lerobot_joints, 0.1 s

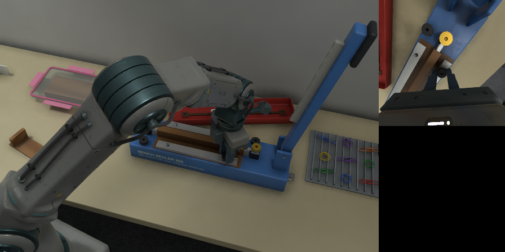R joints 54 38 33 100 -27 49 -149, 511 -261 85, 0 -1 -100, -64 -77 1, 24. Torso joints 497. Base. Camera -138 -466 951, 60 29 -75, 45 -89 2
{"j1.pos": 53.8, "j2.pos": 37.6, "j3.pos": 33.0, "j4.pos": 100.5, "j5.pos": -26.8, "j6.pos": 49.5, "j7.pos": -149.1, "grip.pos": 21, "t1.pos": 497.3, "forward.pos": 0.0, "left.pos": 0.0, "turn_left.pos": 0.0}

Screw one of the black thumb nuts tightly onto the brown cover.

{"j1.pos": 49.3, "j2.pos": 35.9, "j3.pos": 26.3, "j4.pos": 100.5, "j5.pos": -21.0, "j6.pos": 48.1, "j7.pos": -125.8, "grip.pos": 0, "t1.pos": 497.2, "forward.pos": 0.0, "left.pos": 0.0, "turn_left.pos": 0.0}
